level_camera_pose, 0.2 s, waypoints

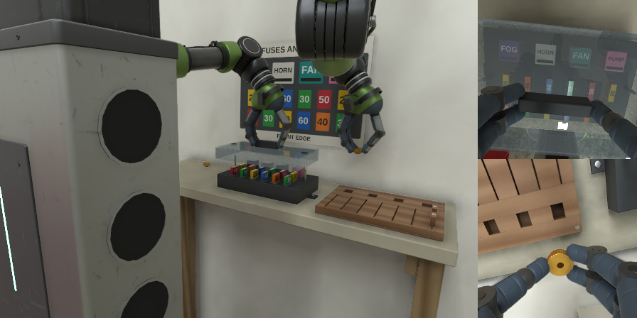R 310 138 785, 4 100 6, -75 -1 66, 14, tips 0 -15 144, 12 17 146, -12 15 146. L 79 134 837, 3 100 6, 84 1 -55, 60, tips 0 38 145, 12 -39 146, -12 -38 146. Base. Camera 1118, 0 22 98, 100 -1 0
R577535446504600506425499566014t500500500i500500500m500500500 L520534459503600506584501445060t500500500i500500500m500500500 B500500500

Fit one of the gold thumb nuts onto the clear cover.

R577534446504600506425499566001t500511496i500491497m500488495 L521539459504600506584500445046t500485497i500514498m500513498
